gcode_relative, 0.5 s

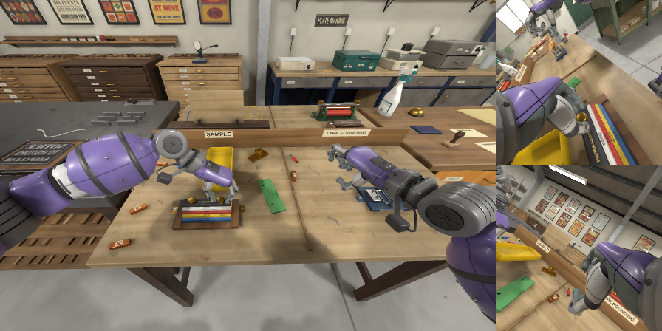R 479 -230 1054, 57 25 -79, 72 32 62, 28, tips 16 17 107, 16 76 108, 6 43 74, -10 40 66. L 466 82 947, -1 1 -100, -5 100 2, 26, tips 16 -24 124, 24 -65 125, 7 -66 125, -10 -42 56. Base. Head 0 42. Camera 151 0 1365, 74 0 -67, 0 -100 0

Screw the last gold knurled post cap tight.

T1 G91 G1 X0.0 Y0.0 Z0.0 A0.0 B0.0 C0.0 S28.1
T2 G91 G1 X1.8 Y0.1 Z-0.3 A-0.1 B-0.5 C51.2 S27.0
T2 M100 (thumb) -1.0 -0.4 0.6
T2 M100 (index) 0.0 -2.7 0.0
T2 M100 (middle) 0.0 -2.4 0.1
T2 M100 (ring) 0.1 2.0 9.0
